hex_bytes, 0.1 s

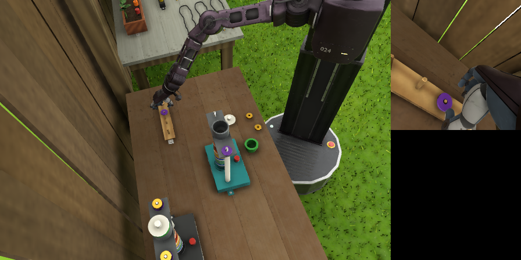R -264 1047 819, 0 100 0, -99 0 -13, 30, tips 13 10 91, 13 68 91, 5 37 62, -8 34 55, -18 33 50. Base. Camera 1099, -9 83 55, 99 10 0

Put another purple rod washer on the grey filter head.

7FC807807800800800A30800800800800800800800800800800800800800800800800800800
